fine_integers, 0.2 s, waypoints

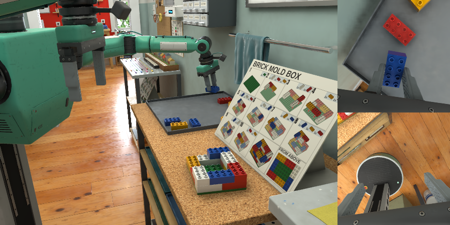R 381 -239 307, 0 0 -100, 0 -100 0, 110. L 587 642 73, 18 9 -98, -60 -78 -18, 31. Base. Camera 650 -786 451, -18 92 -33, 98 18 -5
38054,-23900,30713,31413,-1,-25,11000,58723,64183,7291,-28295,9726,-2157,3127,0,0,0

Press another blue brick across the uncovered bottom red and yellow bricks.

38165,-23908,30669,31422,-1,-42,11000,58690,60359,8293,-28083,10201,-2381,0,1,0,2
